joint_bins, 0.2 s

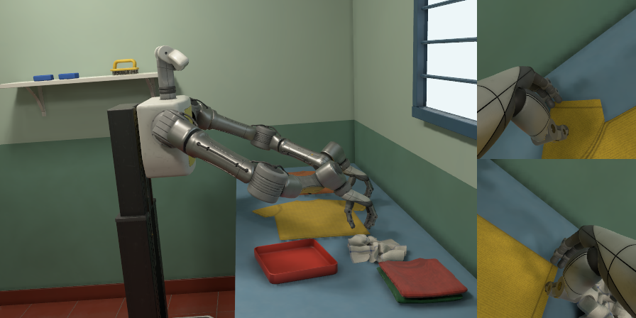R joints 54 42 -72 90 30 -61 73, 736 -167 837, 0 0 -100, 100 -1 0, 34, tips 14 26 134, 25 76 135, 6 76 135, -11 76 131. L joints 60 30 -69 68 36 -55 62, 815 137 837, 0 0 -100, -100 1 0, 41, tips 14 -22 134, 25 -80 135, 6 -80 135, -11 -80 131. Torso joints 754. Base. Camera 313 -1794 1482, 0 98 -22, 100 -1 -7

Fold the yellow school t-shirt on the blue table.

127 127 128 127 126 129 128 83 128 128 128 128 128 128 128 128 128 128 128 128 127 126 128 126 126 128 130 101 128 128 128 128 128 128 128 128 128 128 128 128 128 128 128 128
